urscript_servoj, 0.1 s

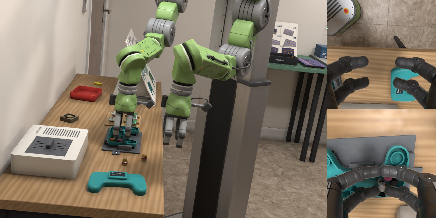R joints -37 2 32 52 146 103 132, 430 58 834, 2 -2 -100, 60 80 0, 0, tips 18 -8 130, 18 5 130, -18 12 131, -18 -11 132. L joints 20 -10 25 90 137 129 -11, 428 307 905, 5 -4 -100, 58 81 -1, 38, tips 18 27 131, 18 -27 130, -18 -27 130, -18 27 130. Torso joints 846. Base. Camera 1200 1224 1380, -59 -75 -30, -80 59 11
servoj([-0.6449, 0.0335, 0.5546, 0.9097, 2.5535, 1.8038, 2.2998]) # right
rq_move(255) # right
set_thumb([0.018, -0.008, 0.130]) # right
set_index([0.018, 0.005, 0.130]) # right
set_middle([-0.018, 0.012, 0.131]) # right
set_ring([-0.018, -0.011, 0.132]) # right
servoj([0.3426, -0.1710, 0.4306, 1.5719, 2.3902, 2.2533, -0.1879]) # left
rq_move(179) # left
set_thumb([0.018, 0.027, 0.131]) # left
set_index([0.018, -0.027, 0.130]) # left
set_middle([-0.018, -0.027, 0.130]) # left
set_ring([-0.018, 0.027, 0.130]) # left
set_torso([0.846])
set_base([0.000, 0.000, 0.0000])

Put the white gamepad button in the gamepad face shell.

servoj([-0.6434, 0.0391, 0.5486, 0.9052, 2.5567, 1.7962, 2.3016]) # right
set_thumb([0.018, -0.005, 0.129]) # right
set_index([0.018, 0.003, 0.129]) # right
set_middle([-0.018, 0.008, 0.129]) # right
set_ring([-0.018, -0.007, 0.129]) # right
set_base([0.000, 0.000, -0.0001])
